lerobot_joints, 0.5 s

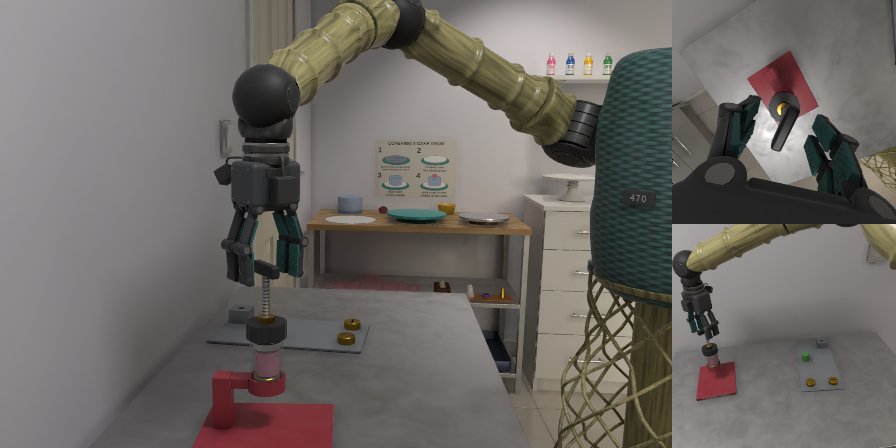R joints 119 15 38 69 134 66 115, 930 -133 251, 1 -1 -100, -100 -10 -1, 69. Torso joints 662. Camera 1332 583 448, -58 -80 -16, -81 59 1
{"j1.pos": 119.0, "j2.pos": 15.4, "j3.pos": 38.4, "j4.pos": 69.3, "j5.pos": 134.4, "j6.pos": 66.3, "j7.pos": 115.4, "grip.pos": 62, "t1.pos": 662.4}

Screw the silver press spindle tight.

{"j1.pos": 114.7, "j2.pos": 19.8, "j3.pos": 48.7, "j4.pos": 69.4, "j5.pos": 124.3, "j6.pos": 71.1, "j7.pos": 58.2, "grip.pos": 62, "t1.pos": 662.4}
